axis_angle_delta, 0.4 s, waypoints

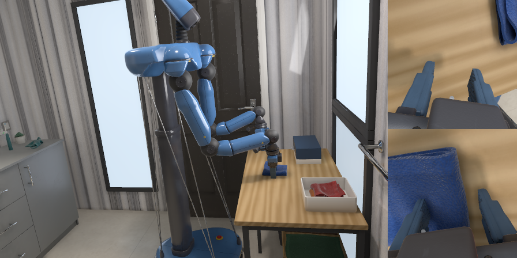R 473 -1 22, -1 21 -98, 2 -98 -21, 64. L 406 222 82, 14 -24 -96, -38 -91 17, 45. Base. Camera 639 -1604 712, -34 91 -25, 94 32 -11

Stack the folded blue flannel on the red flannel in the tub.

right position: 0.0 0.4 0.0; rotation: 1.00 0.00 -0.01 1.0; gripper: 5.7
left position: 0.0 0.0 0.0
base: 0.0 0.0 0.0
